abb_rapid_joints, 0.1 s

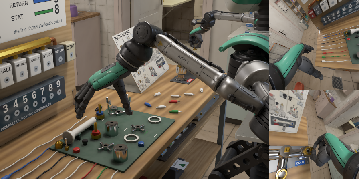R joints 105 78 -105 55 89 -49 10, 515 -695 128, -1 -1 -100, 87 -50 0, 0, tips 18 35 106, 19 52 108, 7 44 66, -10 42 59, -22 40 53. L joints 100 121 -68 130 83 -81 36, 312 493 274, 1 0 -100, -88 -47 -1, 96, tips 15 12 123, 21 -106 124, 4 -106 125, -13 -107 122, -28 -104 102. Torso joints 269. Base. Camera -153 1168 648, 46 -81 -36, -87 -49 0
T_ROB_R: MoveAbsJ [104.7,77.8,-105.2,55.5,88.8,-49.4,9.6], vmax, fine, tool0;
T_ROB_R: g_MoveTo 0.0;
T_ROB_R: Set_thumb [17.9,35.1,106.1];
T_ROB_R: Set_index [19.4,51.9,108.0];
T_ROB_R: Set_middle [6.8,43.8,66.3];
T_ROB_R: Set_ring [-9.9,41.7,58.6];
T_ROB_R: Set_little [-21.7,40.4,53.4];
T_ROB_L: MoveAbsJ [100.5,121.4,-67.8,129.5,82.9,-81.5,36.3], vmax, fine, tool0;
T_ROB_L: g_MoveTo 96.0;
T_ROB_L: Set_thumb [15.0,12.0,123.1];
T_ROB_L: Set_index [21.1,-105.7,124.2];
T_ROB_L: Set_middle [4.0,-106.2,125.3];
T_ROB_L: Set_ring [-12.5,-106.9,121.5];
T_ROB_L: Set_little [-28.1,-104.4,102.2];
Set_torso [269.0];
Set_base [0.0,0.0,0.0];

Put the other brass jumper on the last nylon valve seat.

T_ROB_R: MoveAbsJ [104.5,78.1,-105.3,56.1,88.5,-49.1,10.1], vmax, fine, tool0;
T_ROB_R: Set_thumb [17.6,37.8,104.9];
T_ROB_R: Set_index [19.9,49.0,106.3];
T_ROB_R: Set_middle [6.8,43.8,66.9];
T_ROB_R: Set_ring [-9.9,41.8,58.4];
T_ROB_R: Set_little [-21.4,40.4,53.3];
Set_base [0.1,0.0,0.0];
